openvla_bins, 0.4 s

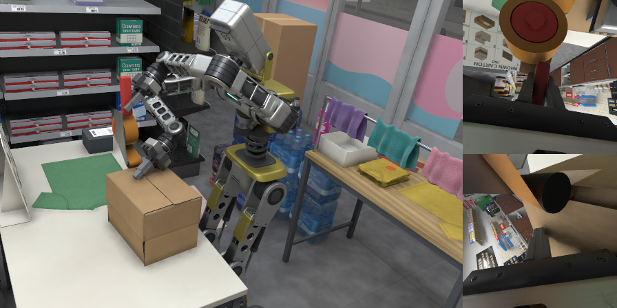R -310 70 1390, -58 70 -42, 31 66 69, 0. L -351 -159 1408, -62 75 -22, 62 31 -72, 22. Base. Camera 956, 12 -88 -46

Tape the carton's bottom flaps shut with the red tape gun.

128 128 128 128 128 128 0 136 133 120 137 126 134 0 128 128 128
